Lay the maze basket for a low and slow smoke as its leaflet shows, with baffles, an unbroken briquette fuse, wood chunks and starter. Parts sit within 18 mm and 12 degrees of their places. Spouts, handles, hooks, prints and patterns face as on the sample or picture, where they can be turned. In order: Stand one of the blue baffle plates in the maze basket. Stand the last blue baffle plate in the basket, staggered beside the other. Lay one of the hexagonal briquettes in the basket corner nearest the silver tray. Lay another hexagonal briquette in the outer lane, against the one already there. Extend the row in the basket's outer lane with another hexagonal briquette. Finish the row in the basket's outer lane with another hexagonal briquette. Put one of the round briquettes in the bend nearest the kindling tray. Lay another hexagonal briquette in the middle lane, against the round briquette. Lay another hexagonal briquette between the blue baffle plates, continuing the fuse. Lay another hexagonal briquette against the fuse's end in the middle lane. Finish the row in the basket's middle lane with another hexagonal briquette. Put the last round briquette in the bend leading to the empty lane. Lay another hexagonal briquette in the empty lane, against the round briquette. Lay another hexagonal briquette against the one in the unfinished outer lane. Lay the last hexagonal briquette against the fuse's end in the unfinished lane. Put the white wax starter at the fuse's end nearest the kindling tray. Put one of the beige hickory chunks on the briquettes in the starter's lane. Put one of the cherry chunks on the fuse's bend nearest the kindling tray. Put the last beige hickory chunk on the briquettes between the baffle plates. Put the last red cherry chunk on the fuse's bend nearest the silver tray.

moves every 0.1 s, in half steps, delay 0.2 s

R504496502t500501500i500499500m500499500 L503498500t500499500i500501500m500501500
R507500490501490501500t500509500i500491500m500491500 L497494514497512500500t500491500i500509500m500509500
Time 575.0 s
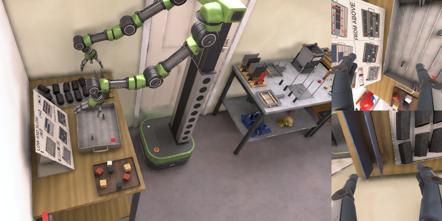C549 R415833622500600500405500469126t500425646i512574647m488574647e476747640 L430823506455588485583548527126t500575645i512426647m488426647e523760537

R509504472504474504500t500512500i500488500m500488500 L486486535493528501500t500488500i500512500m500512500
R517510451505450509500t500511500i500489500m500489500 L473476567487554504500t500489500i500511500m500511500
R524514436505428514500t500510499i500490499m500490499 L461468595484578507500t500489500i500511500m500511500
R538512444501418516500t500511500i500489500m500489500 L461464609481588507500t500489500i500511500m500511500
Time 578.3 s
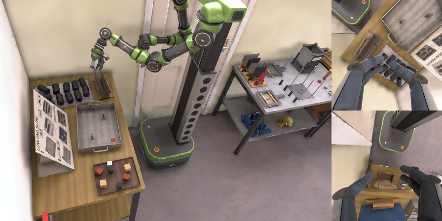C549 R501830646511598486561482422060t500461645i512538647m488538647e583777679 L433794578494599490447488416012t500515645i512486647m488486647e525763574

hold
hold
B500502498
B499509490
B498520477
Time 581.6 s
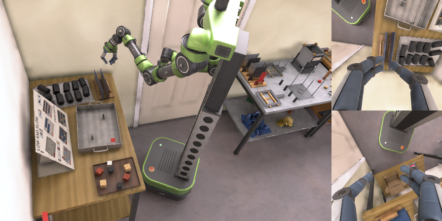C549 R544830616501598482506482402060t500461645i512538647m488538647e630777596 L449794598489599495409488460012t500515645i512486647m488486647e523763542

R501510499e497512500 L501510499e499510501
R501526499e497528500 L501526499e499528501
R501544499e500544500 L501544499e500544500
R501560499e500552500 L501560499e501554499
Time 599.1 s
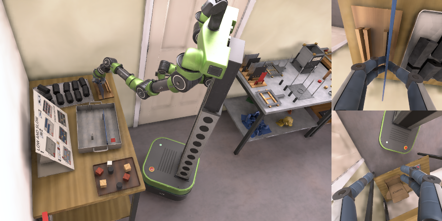C549 R543857616502598482506482402060t500461645i512538647m488538647e629804597 L430847601490597522409500460000t500506644i512492646m488492646e515789537

L500444387500508494500
L498466364499510493500
L498476353499510493500
L499480351499510493500
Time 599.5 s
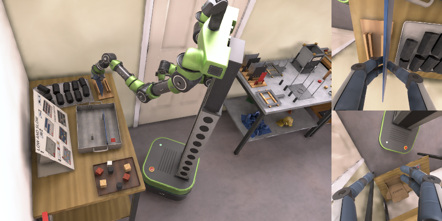C549 R544857616501598482506482402060t500461645i512538647m488538647e630804596 L430833592492597523408501462000t500506644i512492646m488493646e517793531

L501482350500510494500
L501482350500510494500
L499482351499510493500
L499482351499510493500
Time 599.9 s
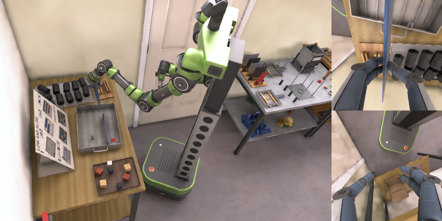C549 R543857615502598482506482402060t500461645i512538647m488538647e629804596 L429830568497597523406505467000t500506644i512492646m488493646e520799519

L499482351499510493500
L499484351499510493500
L501492361499510493500
L502510377499508496500
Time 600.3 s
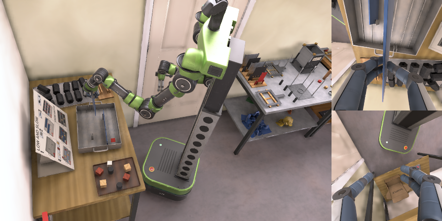C549 R543857615502598482506482402060t500461645i512538647m488538647e629804596 L429828544502597523404508472000t500506644i512492646m488493646e522802509

L501532408499506496500
L501550443
L501550475
L503534492
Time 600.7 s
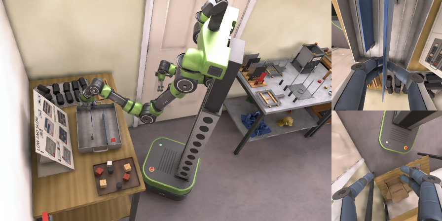C549 R543857615502598483506482402060t500461645i512538647m488538647e629804596 L429828525506597522403511476000t500506644i512492646m488493646e522803502

hold
Lt500474484i500523487m500524487
hold
hold
